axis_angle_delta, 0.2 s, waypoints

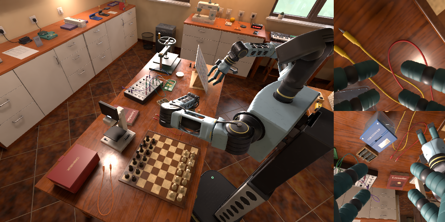R 441 -138 1146, 32 30 -90, -68 73 0, 48, tips 19 -32 131, 19 32 131, -19 32 131, -19 -32 131. L 425 43 867, 0 0 -100, 25 97 0, 20, tips 19 18 109, 19 -18 109, -19 -18 109, -19 18 109. Base. Camera -9 654 1734, 50 -48 -72, -65 -76 5

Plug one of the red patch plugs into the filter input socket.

right position: 0.0 0.0 0.0
left position: 1.7 -0.4 -4.2; rotation: -0.25 -0.96 -0.14 7.5
